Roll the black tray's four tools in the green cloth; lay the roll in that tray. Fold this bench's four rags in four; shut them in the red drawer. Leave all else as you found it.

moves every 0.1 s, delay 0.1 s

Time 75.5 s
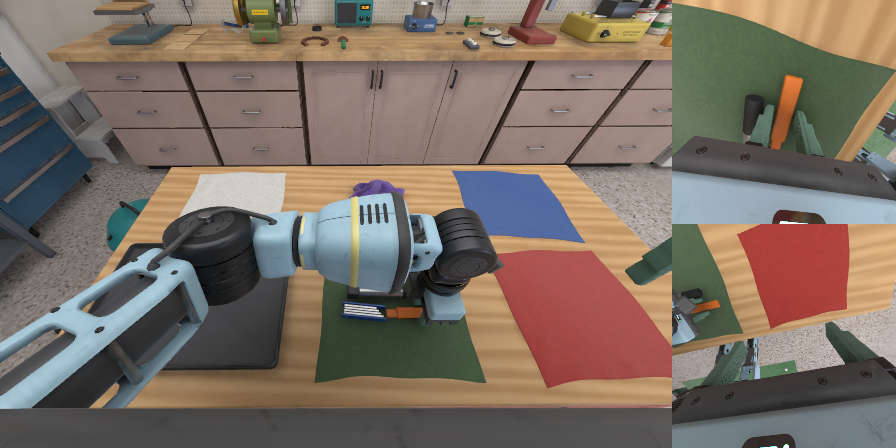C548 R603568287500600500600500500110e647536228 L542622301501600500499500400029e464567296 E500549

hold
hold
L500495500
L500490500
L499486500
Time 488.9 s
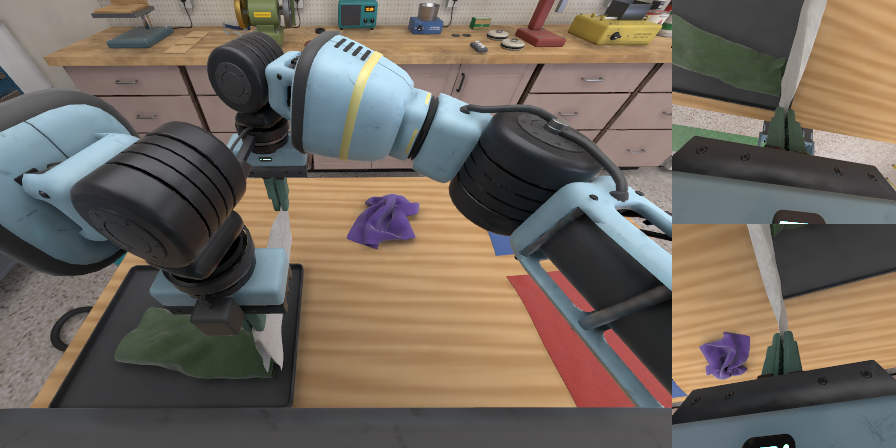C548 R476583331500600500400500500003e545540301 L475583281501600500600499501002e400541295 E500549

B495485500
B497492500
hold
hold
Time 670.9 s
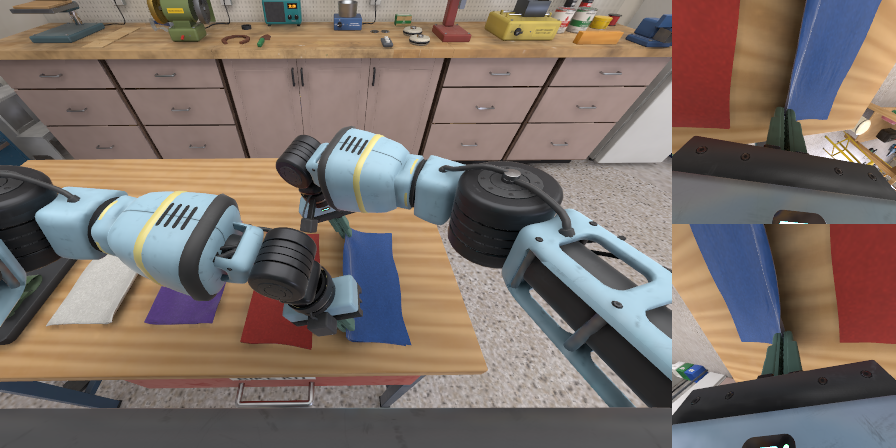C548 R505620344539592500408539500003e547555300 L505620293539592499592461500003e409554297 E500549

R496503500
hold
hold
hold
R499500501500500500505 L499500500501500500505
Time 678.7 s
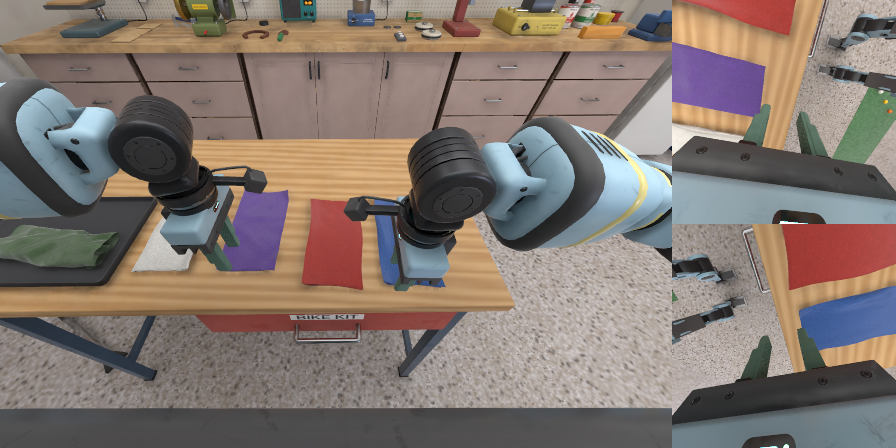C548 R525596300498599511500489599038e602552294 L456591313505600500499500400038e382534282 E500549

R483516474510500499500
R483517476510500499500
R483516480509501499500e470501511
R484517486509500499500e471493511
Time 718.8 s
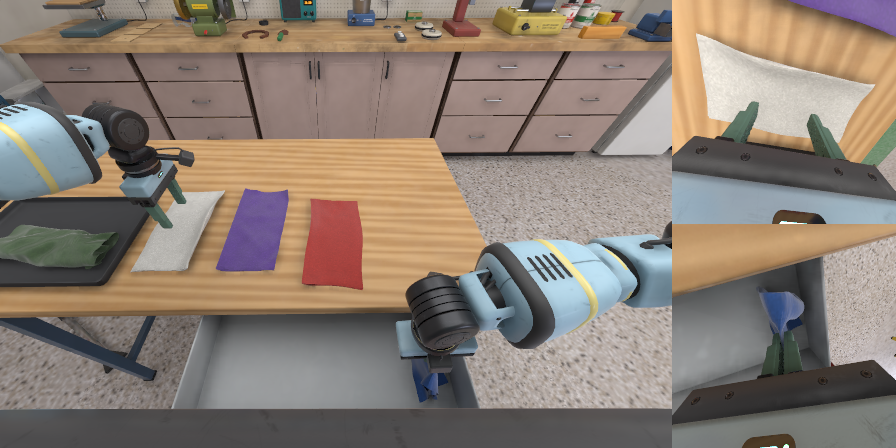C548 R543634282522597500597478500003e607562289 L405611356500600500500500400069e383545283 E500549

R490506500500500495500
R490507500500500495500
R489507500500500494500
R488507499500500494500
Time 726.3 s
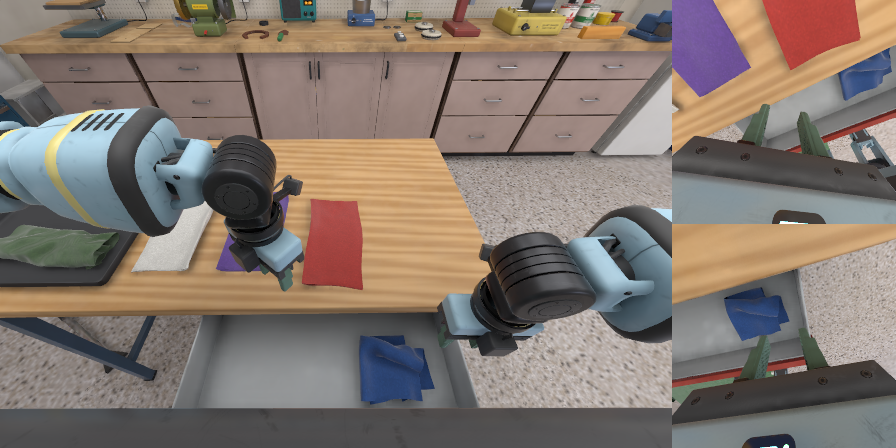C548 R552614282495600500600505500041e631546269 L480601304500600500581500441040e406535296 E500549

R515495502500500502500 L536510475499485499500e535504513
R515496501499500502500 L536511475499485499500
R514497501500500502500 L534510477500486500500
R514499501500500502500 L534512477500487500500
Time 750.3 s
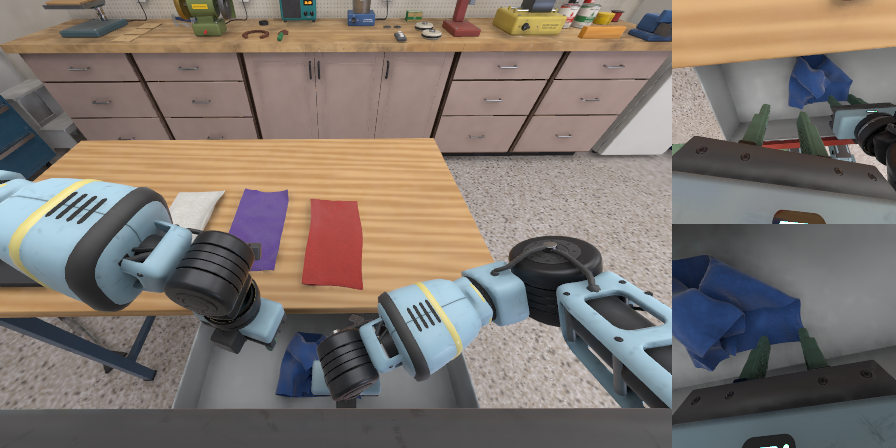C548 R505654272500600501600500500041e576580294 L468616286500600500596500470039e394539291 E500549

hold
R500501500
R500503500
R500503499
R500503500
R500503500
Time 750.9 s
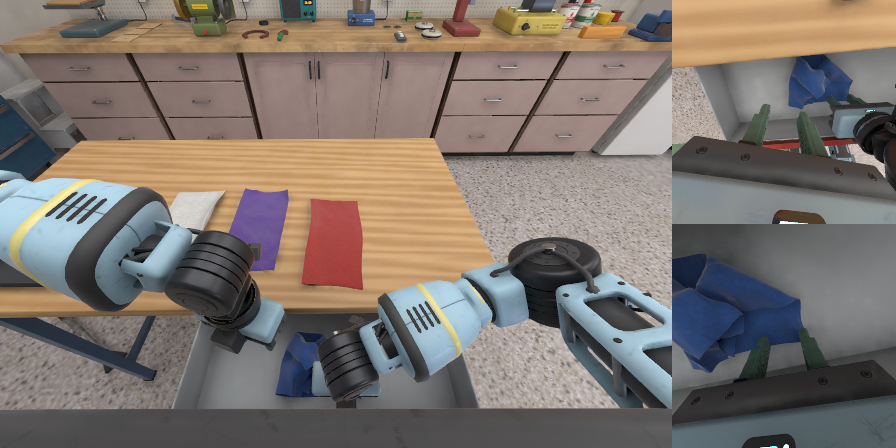C548 R505655272500600501600500500041e576580293 L468616286500600500596500471039e394539291 E500549

R500502500500500500493
hold
hold
R500501500
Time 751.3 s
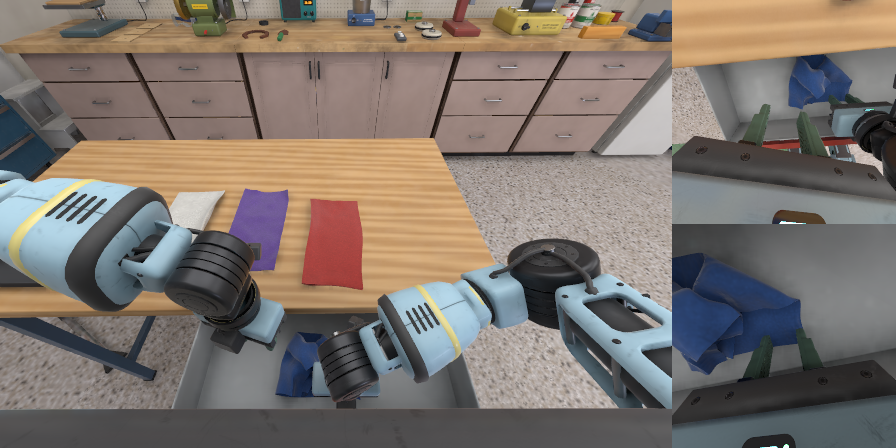C548 R505656272500600501600500500034e576581293 L468616286500600500596500471039e394539291 E500549

R500502500500500500495
R500503500
R500503500
R500503500
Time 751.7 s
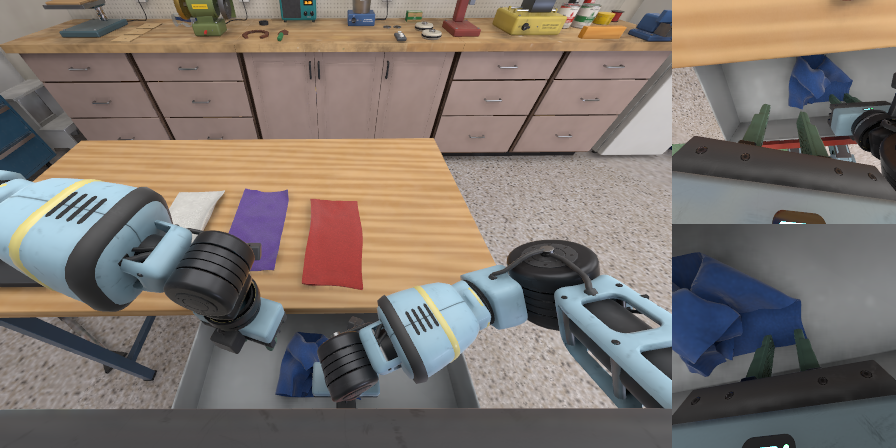C548 R505656272500600501600500500029e576581293 L468616286500600500596500470039e394539291 E500549

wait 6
R501502500
hold
hold
hold
R500503500
hold
hold
hold
R501502500
hold
hold
R500503500
hold
hold
hold
R501502500
hold
hold
R501503500
hold
hold
hold
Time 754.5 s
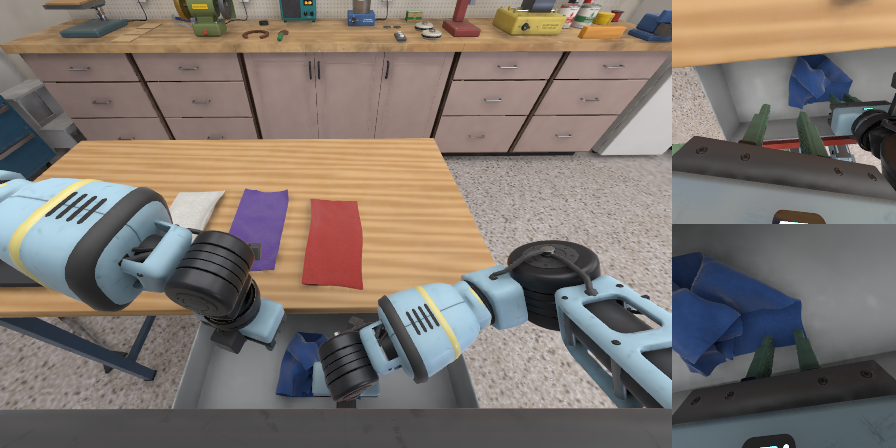C548 R505657272499600501600501500029e577581293 L468616286500600500596500470039e394539291 E500549

hold
hold
hold
hold
R501502500
hold
R501503500
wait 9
R501502500
hold
R501503500500500500492
hold
hold
hold
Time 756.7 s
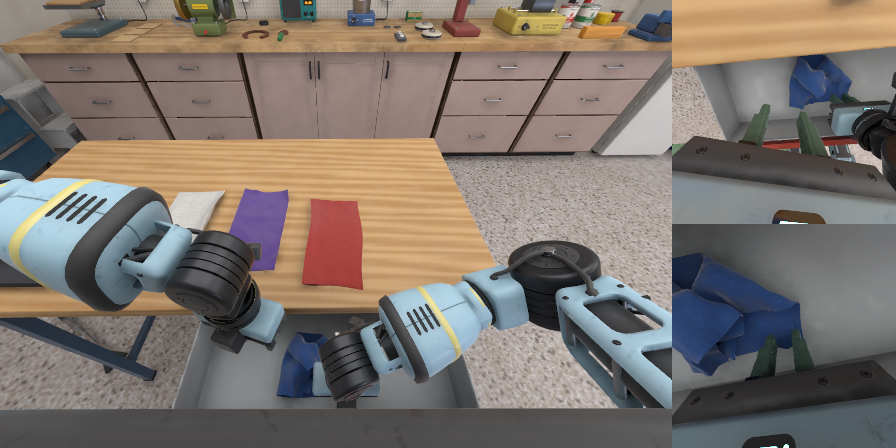C548 R505657272499600501600501500022e577581293 L468616286500600500596500470039e394539291 E500549

R501503500500501499495
hold
hold
hold
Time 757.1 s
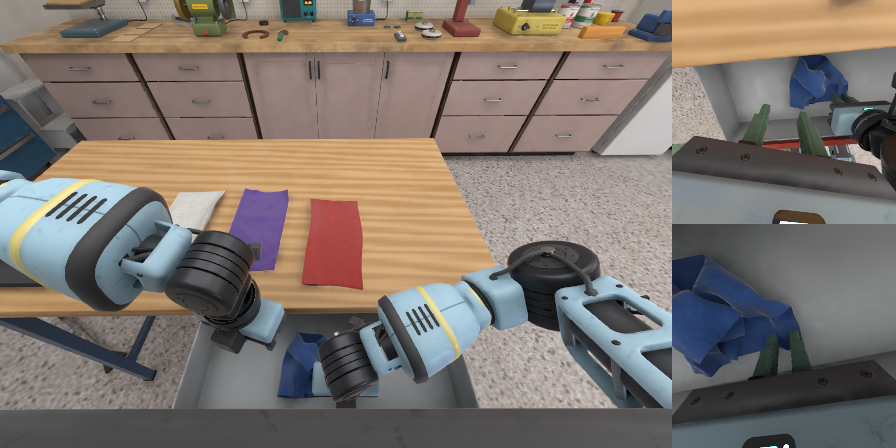C548 R505656272500600501600500499017e577581293 L468616286500600500596500471039e394539291 E500549

R501503500500500500494
hold
hold
hold
R501503499500500499494
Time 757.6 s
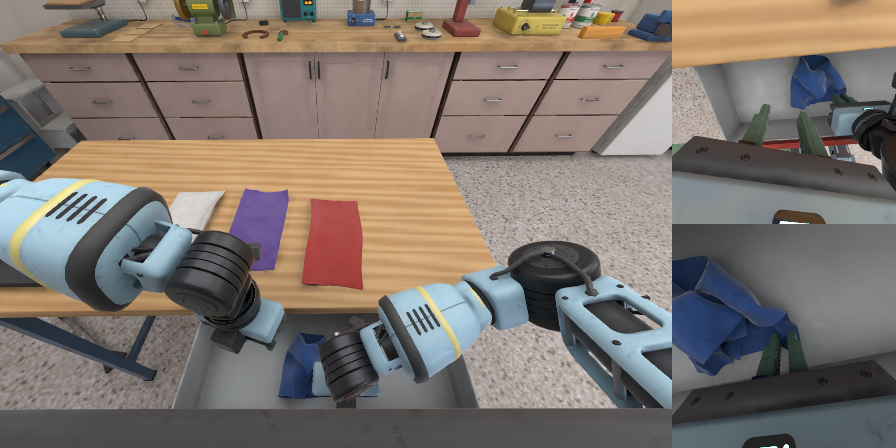C548 R505656272499600501600501499012e577581293 L468616286500600500596500471039e394539291 E500549

R501503499500500499494
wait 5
R501502500
R501503500
hold
hold
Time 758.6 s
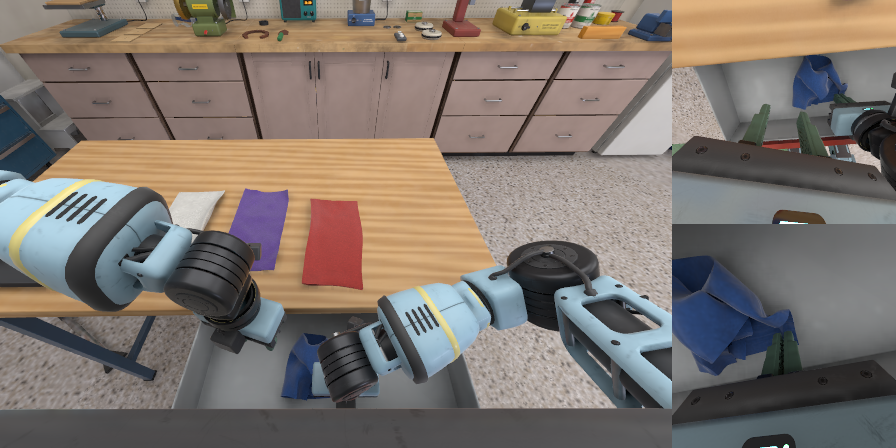C548 R505656272500600501600500500003e576581293 L468616286500600500596500470039e394539291 E500549

hold
hold
hold
R501502500
hold
R501503500
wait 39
R500494501
R500486501499500500500
R499478502 L500500500
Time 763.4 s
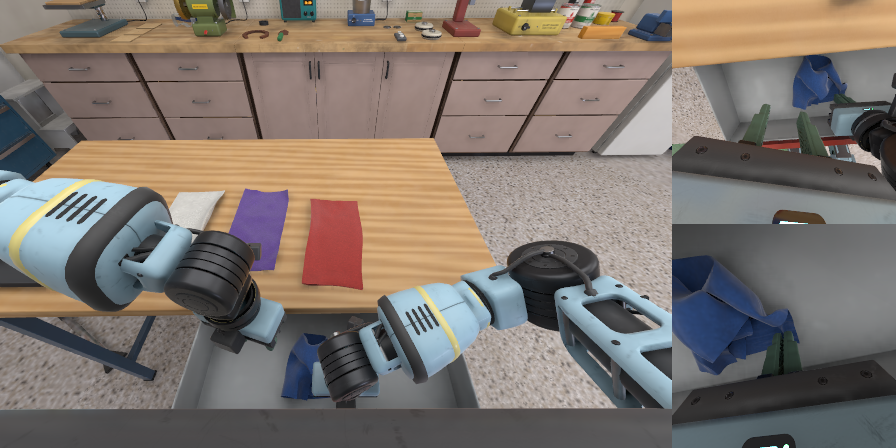C548 R505655272500600501600500500003e577580293 L468616286500600500596500471039e394539291 E500549

R499471503
R499467504e501481508
R499466504499500500500e501479508
R500466505499499501500e503479507
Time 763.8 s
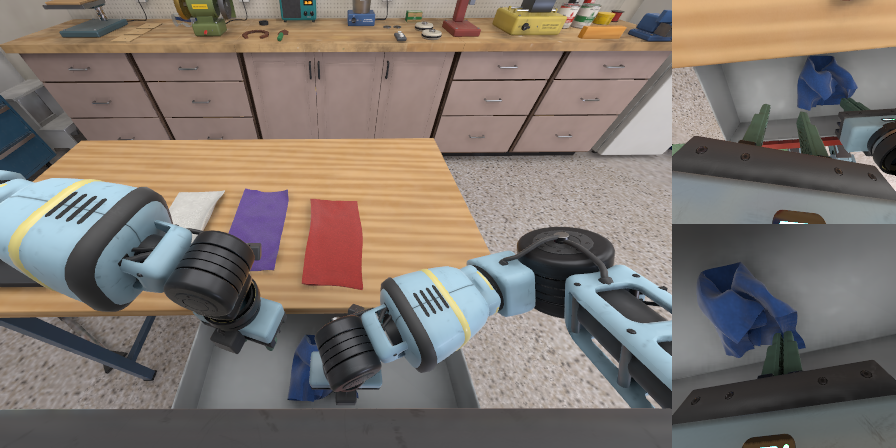C548 R505642273500600500600500500003e578573297 L468616286500600500596500470039e394539291 E500549

R500465506500497501500
R501464508500494502500
R501461509500493504500
R502460509500492504500
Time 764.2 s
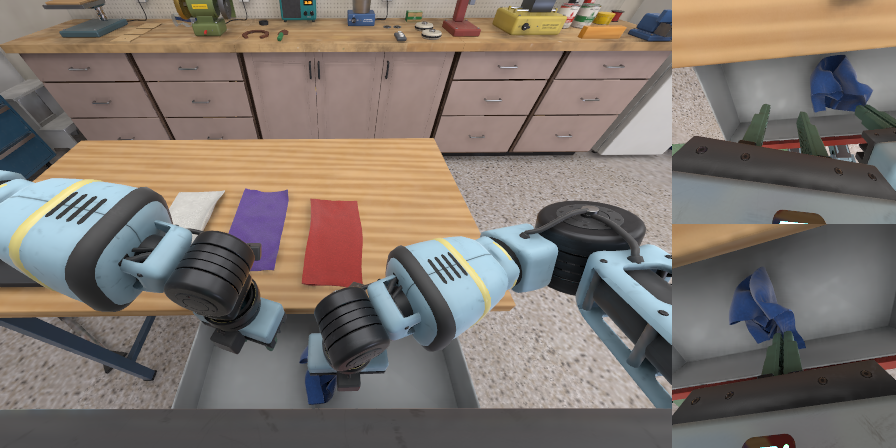C548 R505624277496600500600504507003e581563299 L468616286500600500596500470039e394539291 E500549

R502461509500491504500
R502462508500491504500e513475501
R502463506501491504500e512475501
R503462504502492504500
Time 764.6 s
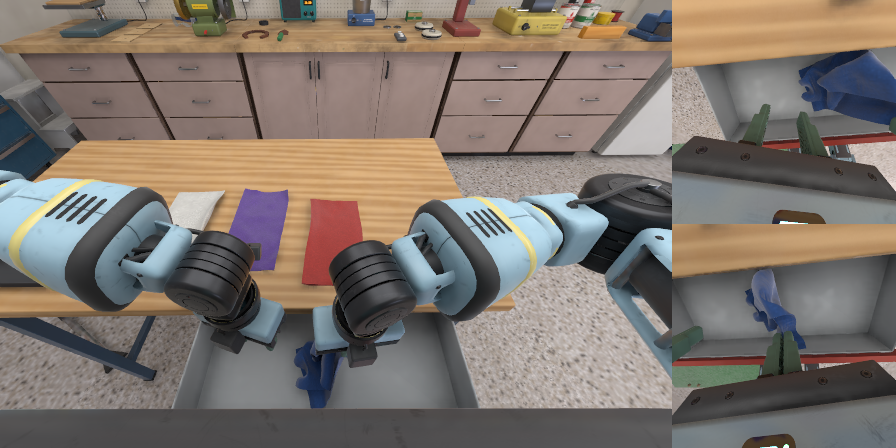C548 R506608280490599500597510520003e586553299 L468616286500600500596500471039e394539291 E500549

R504462504503492504500
R504459504505491505500
R505459504506491505500
R505460504506491504500
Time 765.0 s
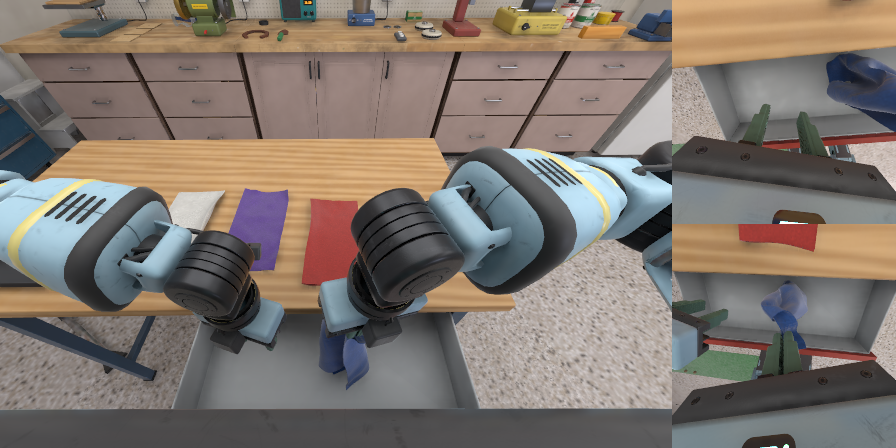C548 R508593281484599504594514532003e592543298 L468616286500600500596500470039e394539291 E500549

R505463504506492503500
R505467504506493503500
R505471503506494503500
R504478502505495502500e508485495
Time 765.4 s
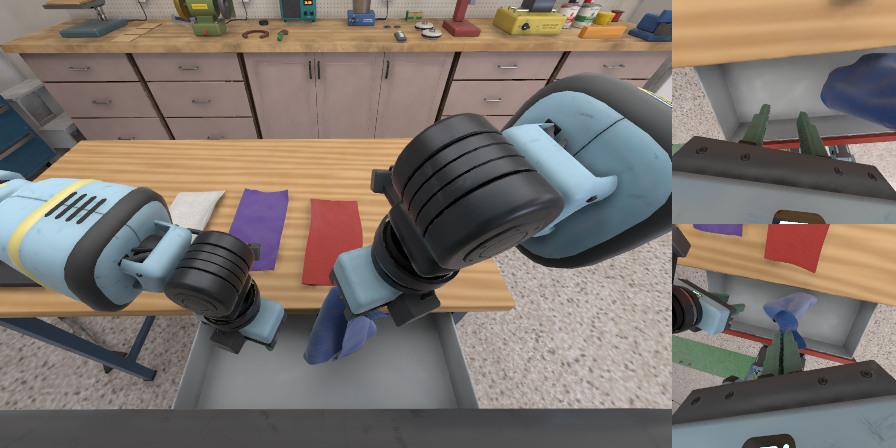C548 R510577283478597511589515544003e597536296 L468616286500600500596500470039e394539291 E500549

R503484501504496501500
R501491501
hold
hold
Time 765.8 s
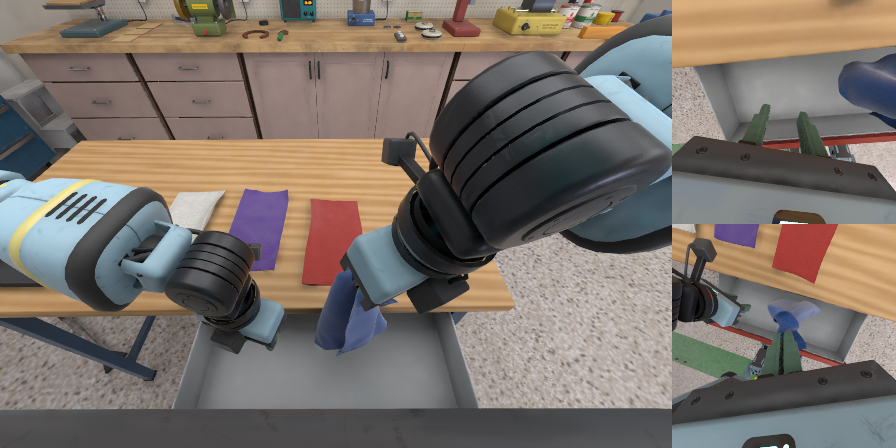C548 R511572284476596515586514549003e598532295 L468616286500600500596500471039e394539291 E500549

hold
hold
hold
hold
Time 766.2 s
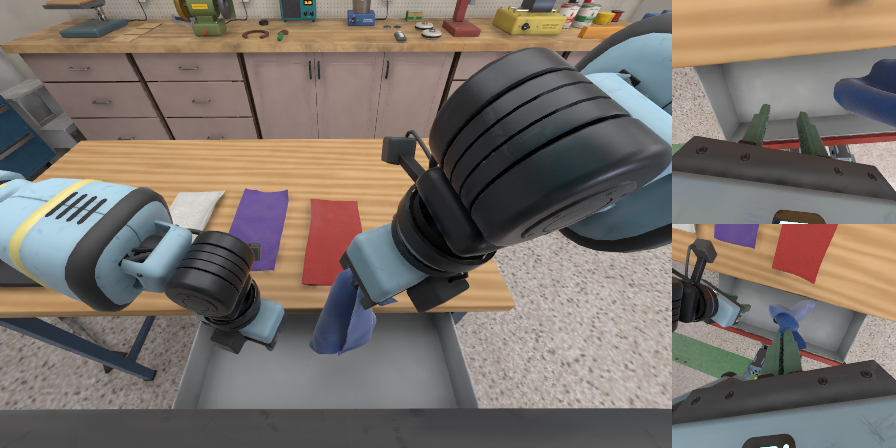C548 R511572284476596514586514548003e598532295 L468616286500600500596500471039e394539291 E500549

hold
hold
hold
hold
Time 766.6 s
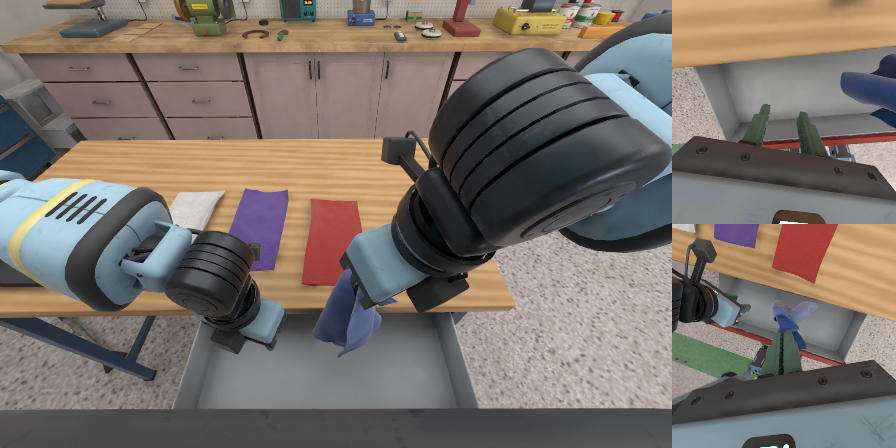C548 R511572284476596514586514548003e598532295 L468616286500600500596500470039e394539291 E500549

hold
hold
hold
hold
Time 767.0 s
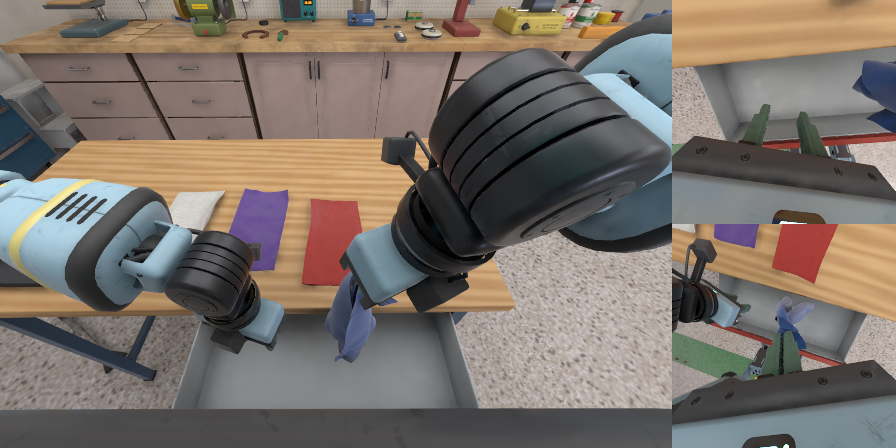C548 R511572284476596514586514548003e598532295 L468616286500600500596500470039e394539291 E500549

hold
hold
hold
hold
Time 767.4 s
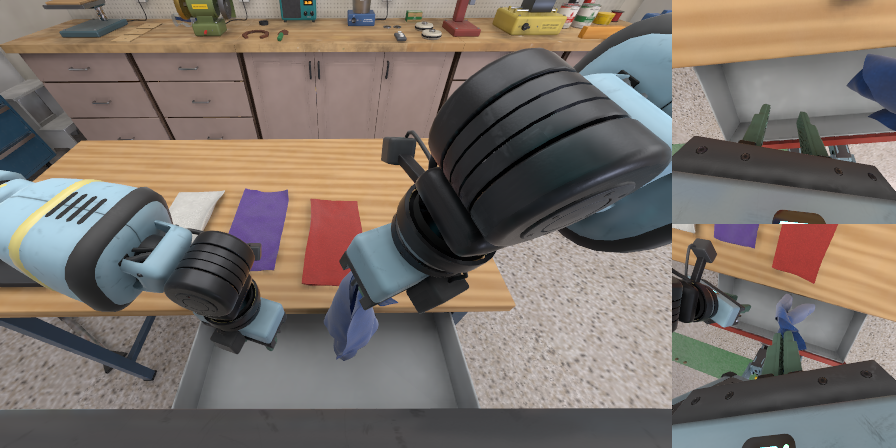C548 R511572284476596514586514548003e598532295 L468616286500600500596500470039e394539291 E500549

hold
hold
hold
hold
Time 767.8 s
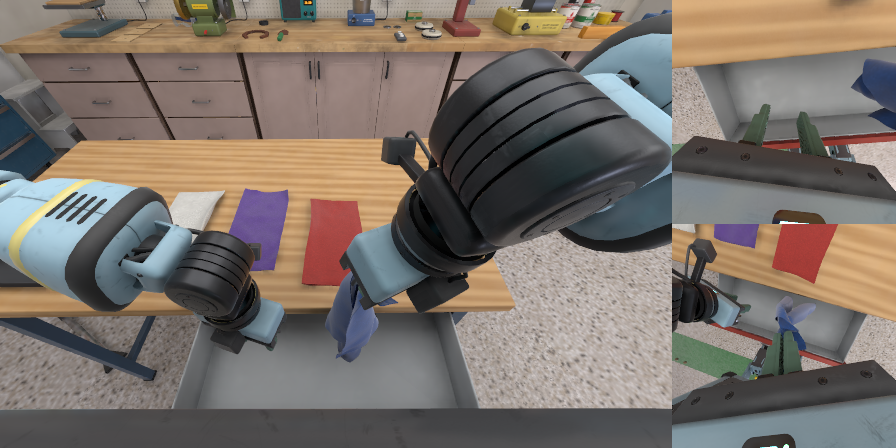C548 R511572284476596514586514548003e598532295 L468616286500600500596500470039e394539291 E500549

hold
hold
hold
hold
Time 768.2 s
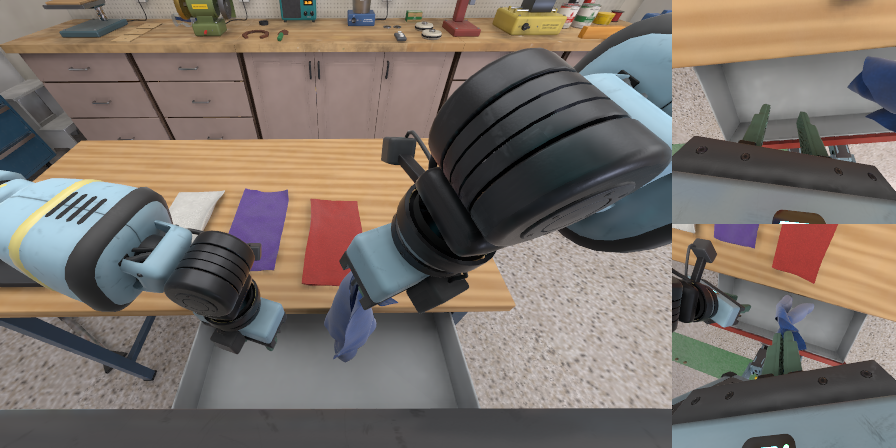C548 R511572284476596514586514548003e598532295 L468616286500600500596500471039e394539291 E500549

hold
hold
hold
hold
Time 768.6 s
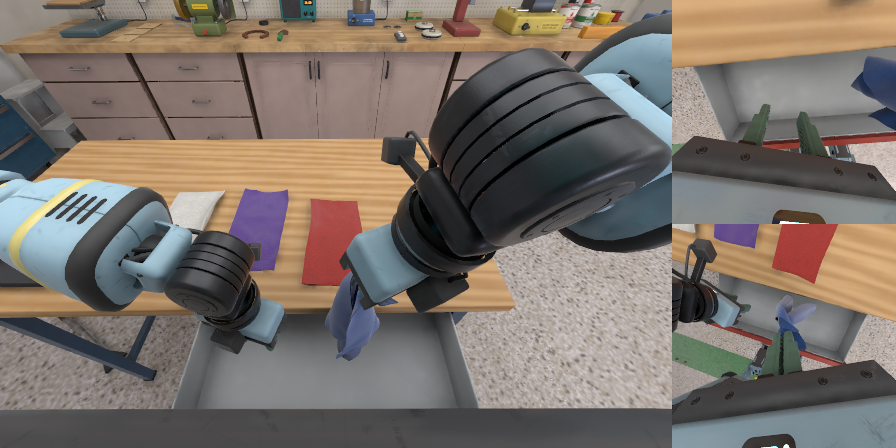C548 R511572284476596514586514548003e598532295 L468616286500600500596500471039e394539291 E500549

hold
hold
hold
hold
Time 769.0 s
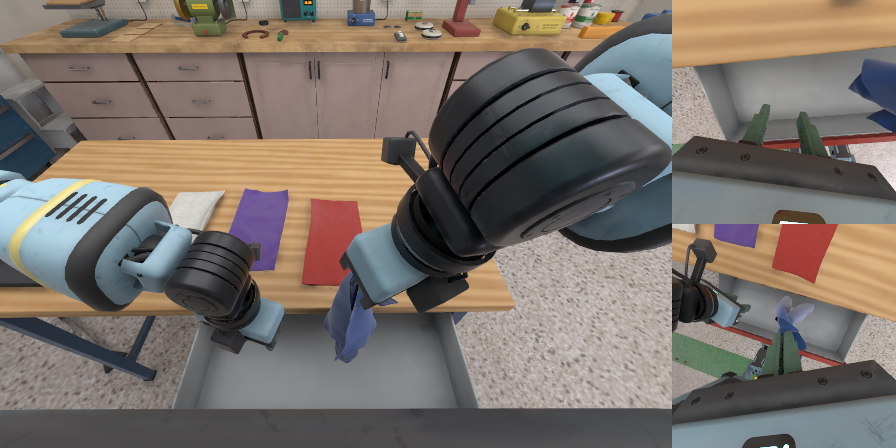C548 R511572284476596514586514548003e598532295 L468616286500600500596500471039e394539291 E500549

hold
hold
hold
hold
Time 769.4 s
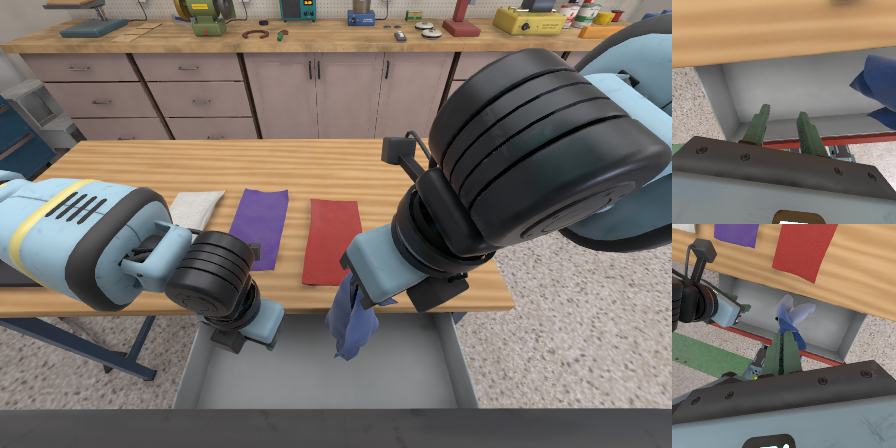C548 R511572284476596514586514548003e598532295 L468616286500600500596500471039e394539291 E500549

hold
hold
hold
hold
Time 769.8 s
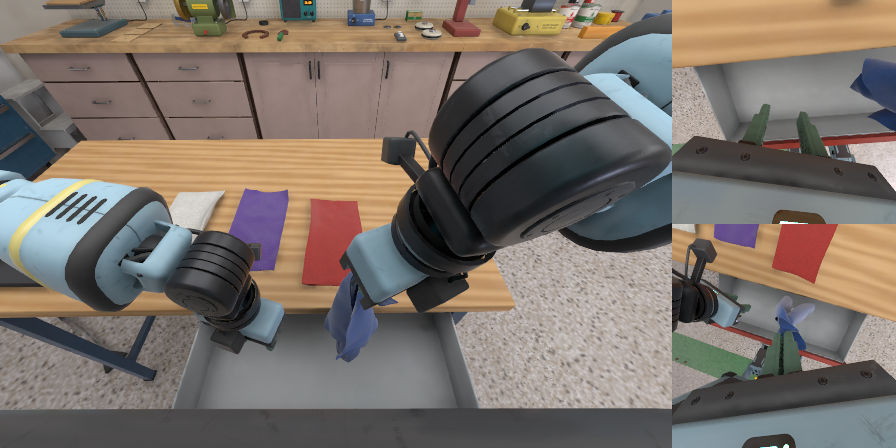C548 R511572284476596514586514548003e598532295 L468616286500600500596500470039e394539291 E500549

hold
hold
hold
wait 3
L501500501500502499500
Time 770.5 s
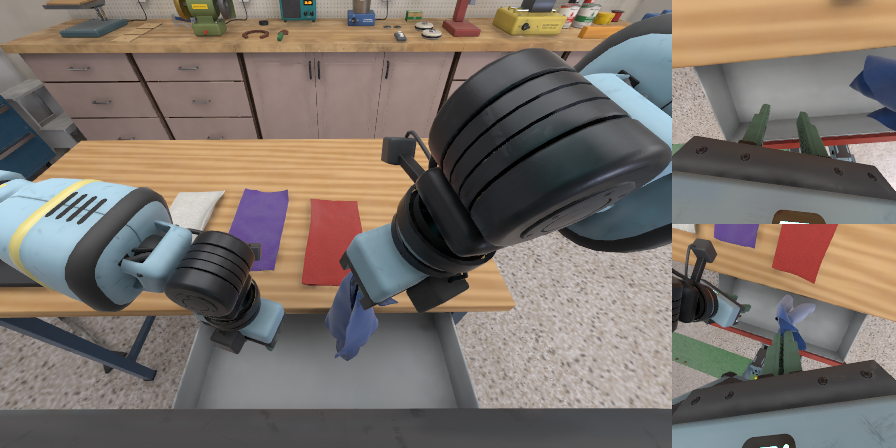C548 R511572284476596514586514548003e598532295 L468616286500600500596500470039e394539291 E500549

L501500501499504497500
L502500502498506495500
L503500502498507494497
L503499501499508493500
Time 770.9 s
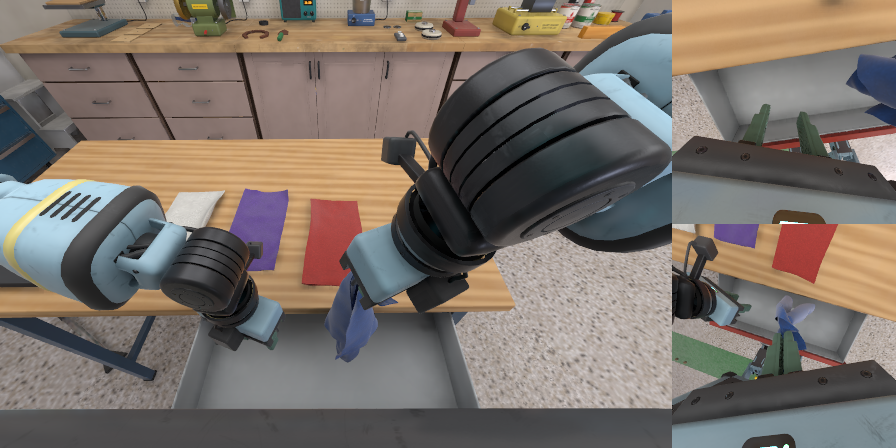C548 R511572284476596514586514548003e598532295 L469616287506600498593493463036e392540289 E500549

L504499502499509492500
L505499502499510492500
L505500502500510491500
L505499502500511490500
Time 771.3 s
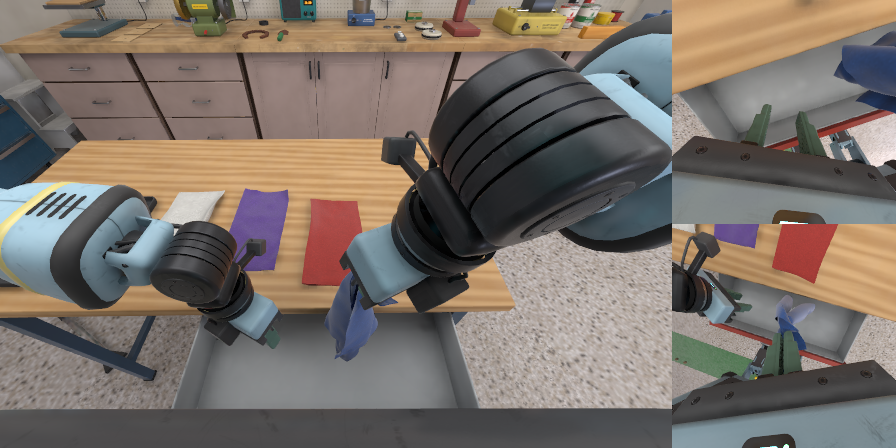C548 R511572284476596514586514548003e598532295 L471616288518598495585482450036e387542286 E500549

L505499502501511489497
L505499501501511489500
L505499501502512489500
L506499502503511489500
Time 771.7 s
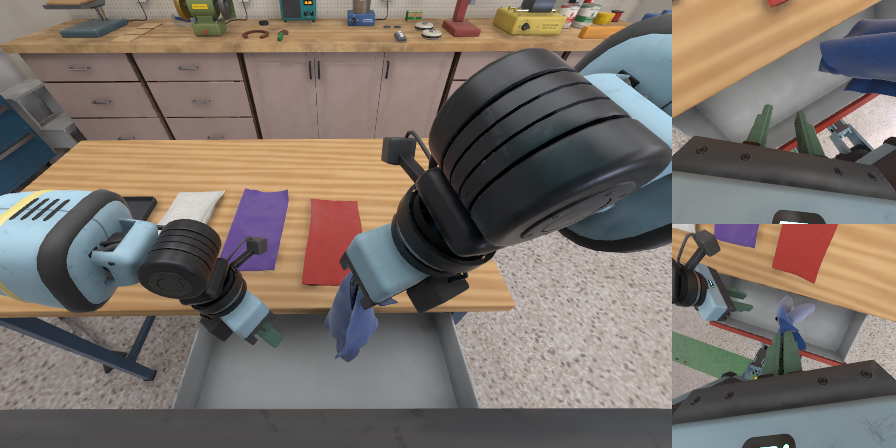C548 R511572284476596514586514548003e598532295 L473615288532594492571470436033e381545281 E500549

L506499501503511489500
L505499501503510489500e491504491
L505499500504509489500
L505499500505509490500
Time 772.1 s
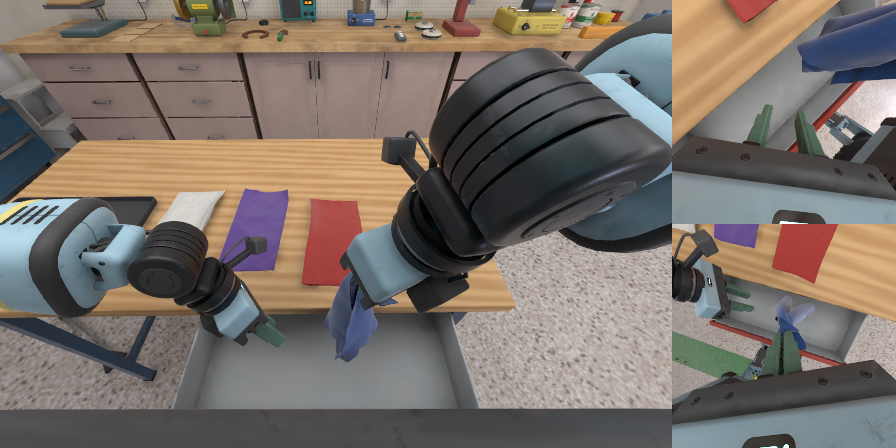C548 R511572284476596514586514548003e598532295 L475615289546588491555463425033e377547277 E500549

L505498499505509490500
L505499499506508490500
L505499498507508490500
L505499497507508489500
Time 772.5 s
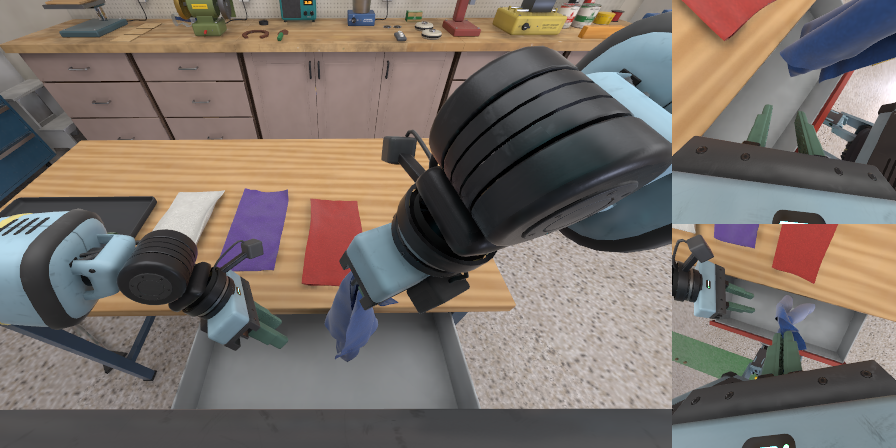C548 R511572284476596514586514548003e598532295 L478614288559580492537464414033e374550273 E500549

L505499497507508489497
L505499496508507489497
L505499496509507489500
L505499495509506490500
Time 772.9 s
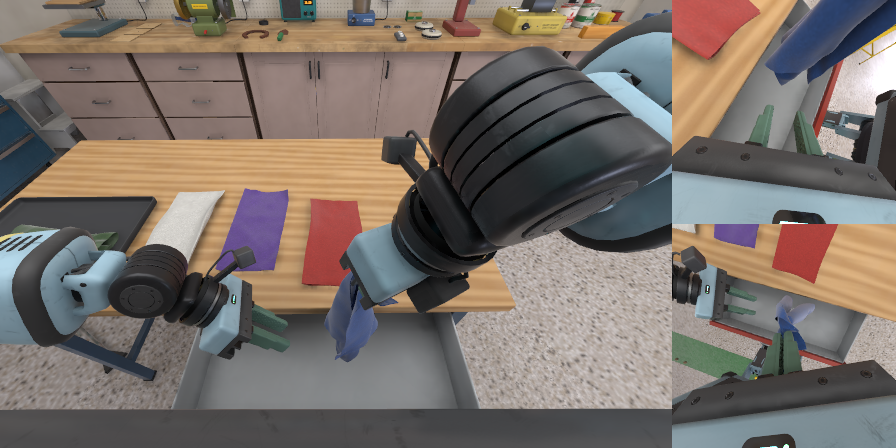C548 R511572284476596514586514548003e598532295 L480614286570571494521471407030e371554268 E500549

L506499495509506490500
L506499494509506490500
L506499495508505491500
L506499495508504491500
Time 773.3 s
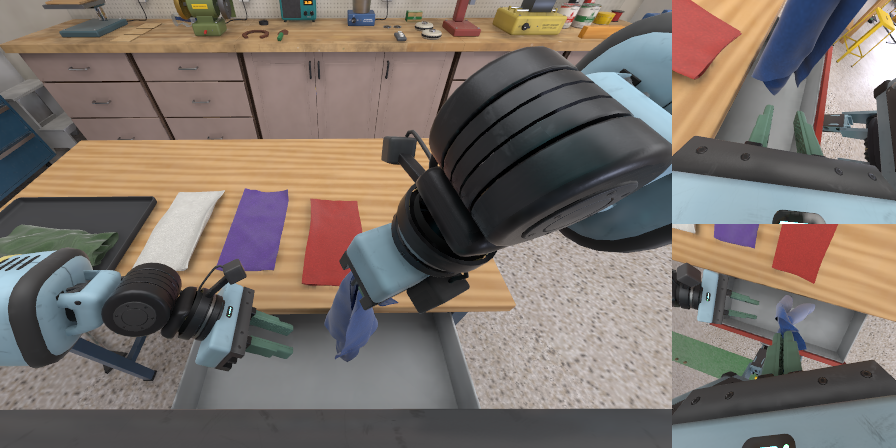C548 R511572284476596514586514548003e598532295 L482614284578562496511480403030e369557265 E500549

L507499494508504491500
L508499493508504491500
L510499493508503491500e501507498
L513498493508503490500
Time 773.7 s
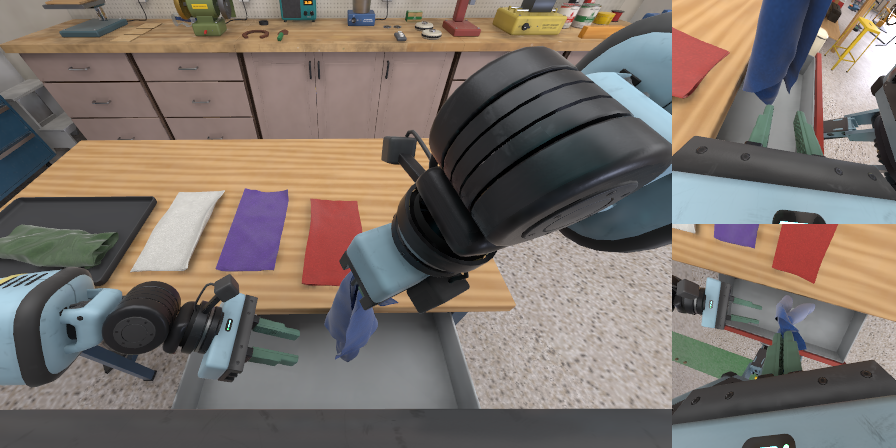C548 R511572284476596514586514548003e598532295 L486613282586552498503491400030e368561263 E500549

L515498491507503491500
L514499492506502493500
L511499494505501494500
L506499497
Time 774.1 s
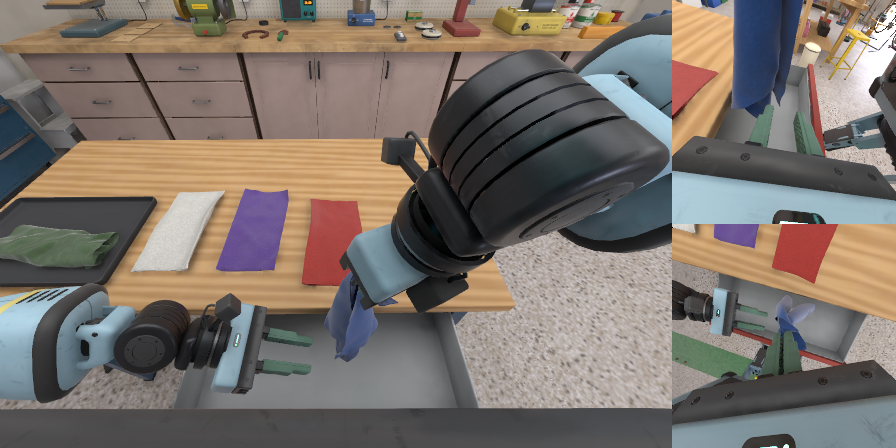C548 R511572284476596514586514548003e598533295 L491613279591542500499500400030e370565264 E500549

hold
L500500499
hold
hold
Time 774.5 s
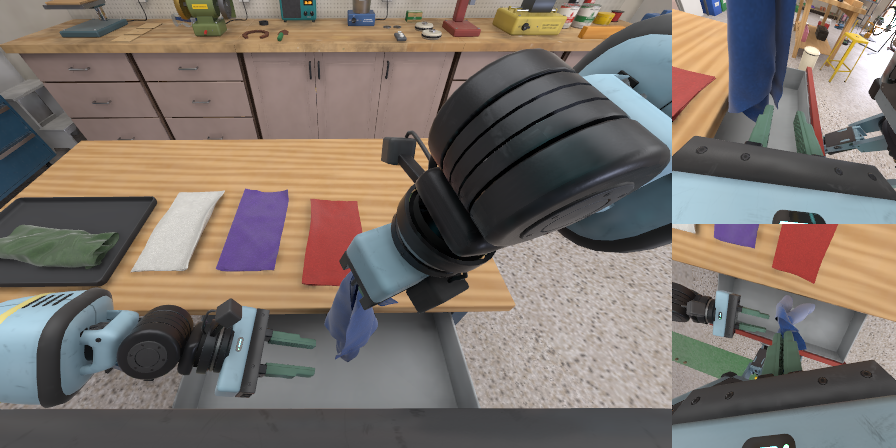C548 R511572284476596514586514548003e598532295 L492613278591541500499500400030e370566264 E500549

L502502501500500498500
L505505502500500497500
L508507502500500496500
L509507502500499495500
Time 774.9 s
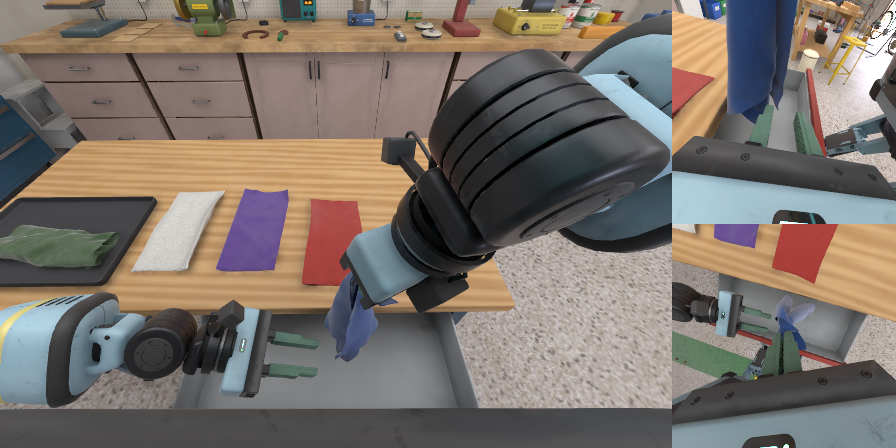C548 R511572284476596514586514548003e598533295 L494615279593537500499500400030e372570263 E500549

L510507501500499495500
L511506502500499496500
L512505502500500497500e509513504
L512504501500500498500e509509507
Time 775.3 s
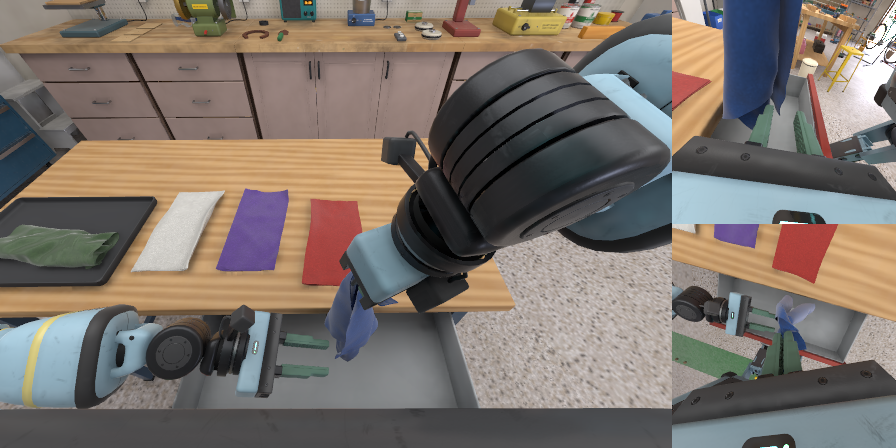C548 R511572284476596514586514548003e598532295 L499617279595531500500500400030e375577263 E500549

L513503501500500498500e510506510
L514503501e512503513
L514503501500500499500e512501514
L513503500
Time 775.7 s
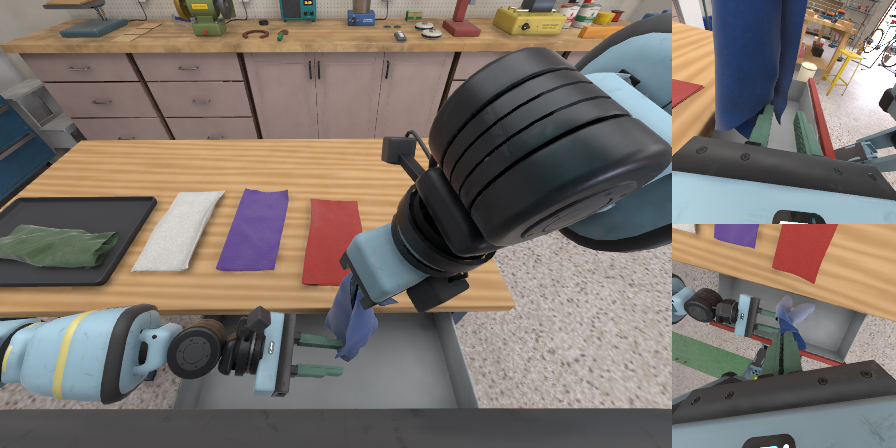C548 R511572284476596514586514548003e598532295 L505619280596529500500500400030e380579268 E500549

L510502500
L507501500
L504501500
L501500500
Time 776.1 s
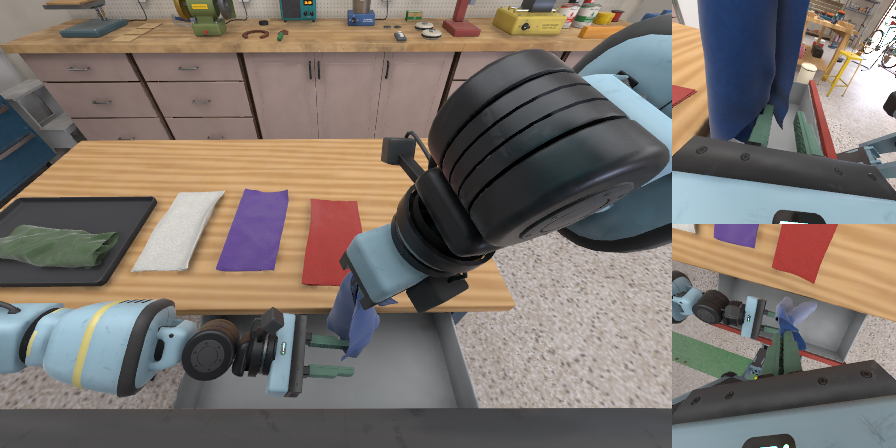C548 R511572284476596514586514548003e598533295 L508619280596529500500500400030e383577274 E500549

hold
hold
hold
L500500500500500499500
L500500500500500499470
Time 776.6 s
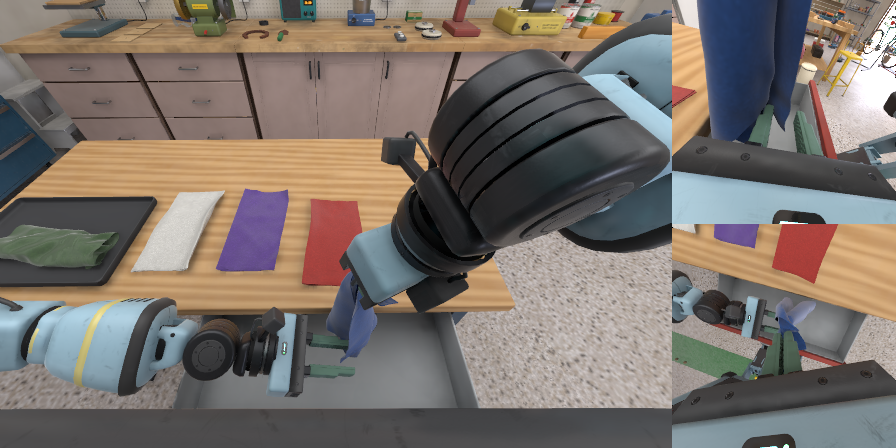C548 R511572284476596514586514548003e598532295 L508619280596529500500500400030e383578272 E500549

L500500500500500500500
hold
L500500500
hold
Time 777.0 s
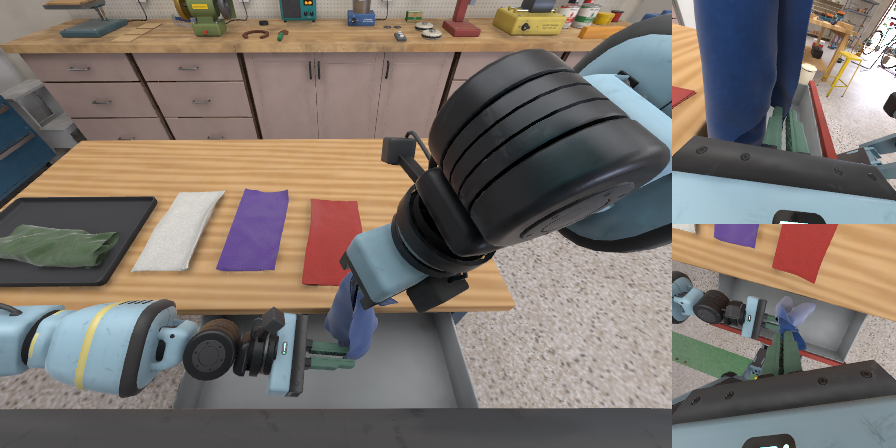C548 R511572284476596514586514548003e598532295 L508619280596529500500500400002e383578272 E500549

hold
hold
hold
hold
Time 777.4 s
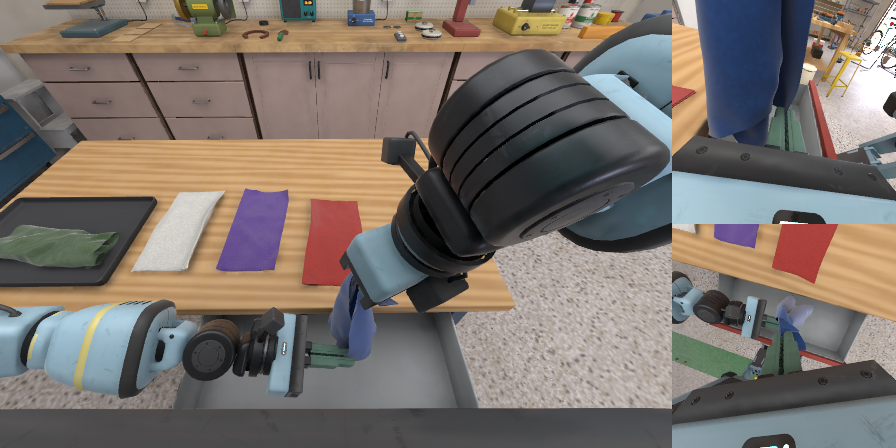C548 R511572284476596514586514548003e598533295 L508619280596529500500500400002e383578272 E500549

hold
hold
hold
hold
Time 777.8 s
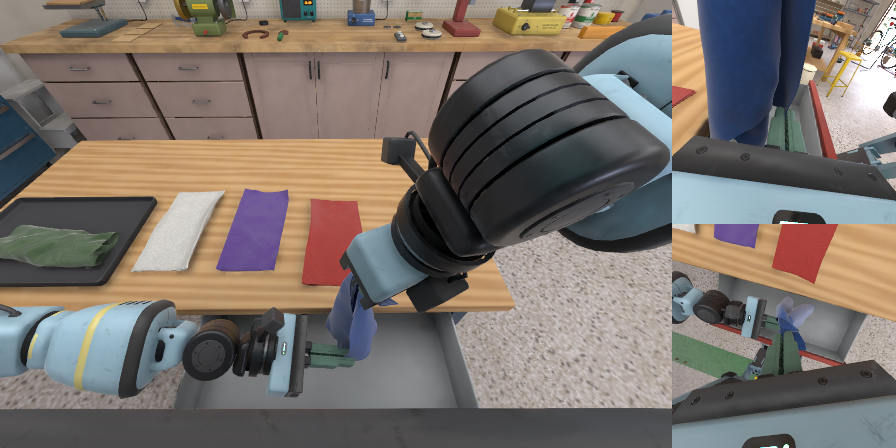C548 R511572284476596514586514548003e598533295 L508619280596529500500500400002e383578272 E500549

hold
hold
hold
hold
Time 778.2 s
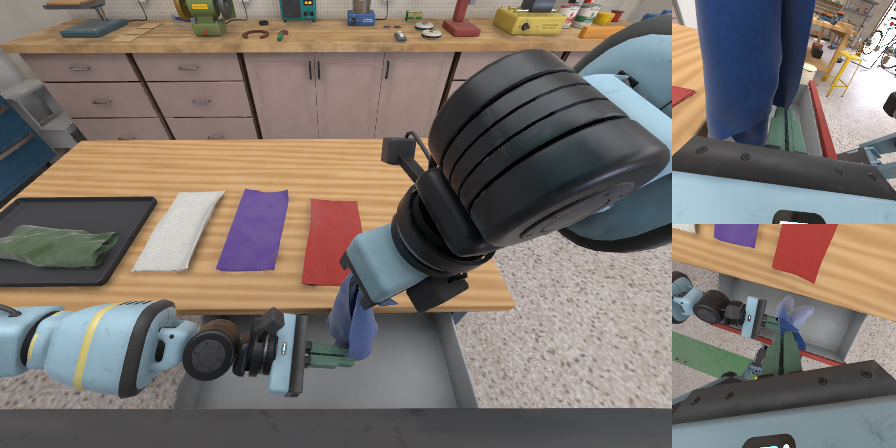C548 R511572284476596514586514548003e598533295 L508619280596529500500500400002e383578272 E500549

hold
hold
hold
hold
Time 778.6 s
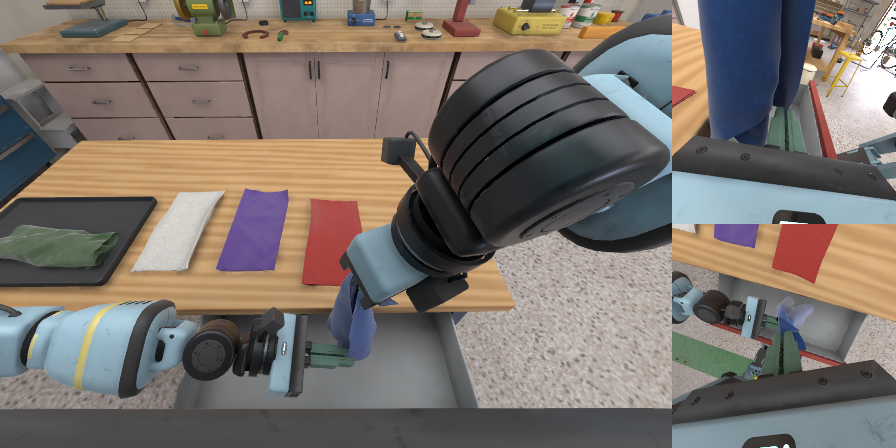C548 R511572284476596514586514548003e598533295 L508619280596529500500500400002e383578272 E500549

hold
hold
hold
hold
